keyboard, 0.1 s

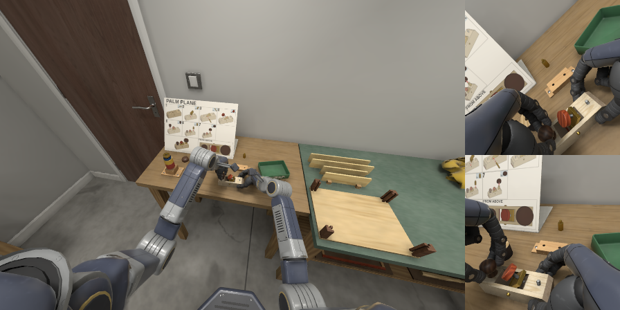R 35 602 453, -66 74 13, 18 -1 98, 32, tips 16 23 124, 24 70 125, 7 70 125, -10 42 56, -22 42 51. L -48 565 466, -1 100 -1, -31 -1 -95, 17, tips 16 -30 124, 24 -62 125, 6 -61 125, -10 -43 56, -22 -42 51. Base. Head 6 43. Camera 625, 0 68 73, 100 0 0

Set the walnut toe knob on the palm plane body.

R> x15 L> e12 x15
